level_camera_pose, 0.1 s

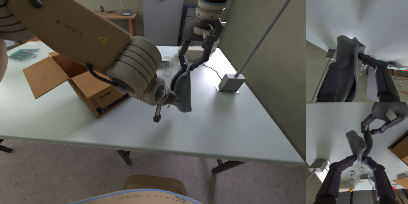R 129 202 347, 0 99 15, -99 -3 16, 0, tips 0 -7 147, 0 10 148. L 74 344 318, 37 76 54, -91 20 35, 0, tips 0 9 145, 0 -8 145. Head 5 48. Camera 1293, 0 75 67, 100 0 0
R532550337500599515401497516000t500500500i500500500 L518586330537576554409520535000t500500500i500500500 E500500

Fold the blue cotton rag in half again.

R532552334498599513400497507001t500516492i500477489 L516585328539579548412518543000t500489495i500516493
